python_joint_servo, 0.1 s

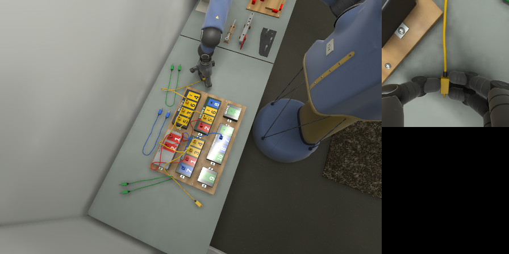R joints 114 22 -124 110 -60 12 -114, 711 -62 852, 1 0 -100, 32 -95 0, 10, tips 0 -18 157, 15 14 159, -15 15 159. Torso joints 607. Base. Camera 724 614 2005, 5 -32 -95, -100 -1 -5
arm.servo_j([1.990, 0.386, -2.161, 1.921, -1.045, 0.211, -1.992])
arm.gripper.move(0.010)
arm.move_thumb(0.000, -0.018, 0.157)
arm.move_index(0.015, 0.014, 0.159)
arm.move_middle(-0.015, 0.015, 0.159)
torso.move(0.607)
base.move(0.000, 0.000, 0.000)

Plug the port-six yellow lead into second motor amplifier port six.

arm.servo_j([1.989, 0.386, -2.161, 1.920, -1.044, 0.210, -1.992])
arm.gripper.move(0.000)
arm.move_thumb(0.000, -0.009, 0.153)
arm.move_index(0.015, 0.007, 0.156)
arm.move_middle(-0.015, 0.008, 0.156)
